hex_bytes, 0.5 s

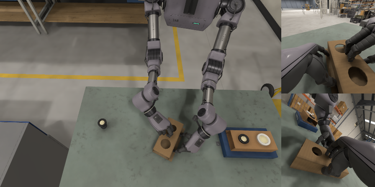R 133 824 305, 26 93 -27, 66 -37 -65, 36, tips 13 15 124, 22 67 124, 5 65 123, -12 43 56, -28 40 51. L 198 860 255, -49 83 25, 37 -6 93, 53, tips 11 -1 124, 25 -94 125, 5 -44 72, -11 -41 64, -27 -37 58. Base. Camera 1777, 0 83 55, 100 0 0

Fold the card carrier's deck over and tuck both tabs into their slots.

800800800800800800C617F77B68118018228008008248027FE7FC8167FA80480C7B57F57CE800800800756800800800800800800800800800800800800800800800800800800
